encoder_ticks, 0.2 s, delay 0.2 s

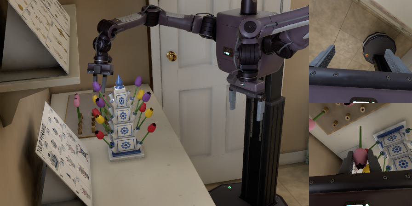R joints 109 47 -114 66 -67 20 72, 651 -352 236, 28 17 -94, -64 77 -5, 29. L joints -25 130 29 109 -74 33 133, 445 334 297, 0 0 -100, 0 -100 0, 110. Torso joints 771. Base. Camera 1383 1105 852, -53 -75 -40, -80 60 -5
3291,2587,751,2798,1288,2272,2866,29,1765,3529,2374,3293,1205,2419,3559,110,771,0,0,2048

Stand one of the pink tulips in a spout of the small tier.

3427,2717,799,3052,1248,2280,2627,27,1763,3530,2374,3290,1206,2419,3559,110,771,0,0,2048
